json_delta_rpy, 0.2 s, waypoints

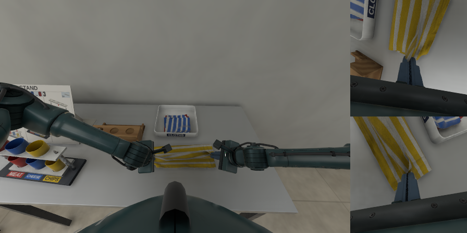R 421 -172 58, 50 32 -80, 86 -25 44, 2. L 410 98 59, 46 -6 -89, -89 -6 -45, 2. Base. Head 0 43. Camera 112 0 582, 73 0 -68, 0 -100 0

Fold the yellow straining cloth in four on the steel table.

{"right": {"position": {"x": -7.0, "y": -1.2, "z": -10.1}, "rotation": {"roll": 0.0, "pitch": -0.5, "yaw": 1.5}, "grip": 0.00}, "left": {"position": {"x": -6.1, "y": -1.0, "z": -9.1}, "rotation": {"roll": 0.3, "pitch": -0.7, "yaw": 0.1}, "grip": 0.00}, "base": {"forward": 0.1, "left": -0.1, "turn_left": 0.0}}
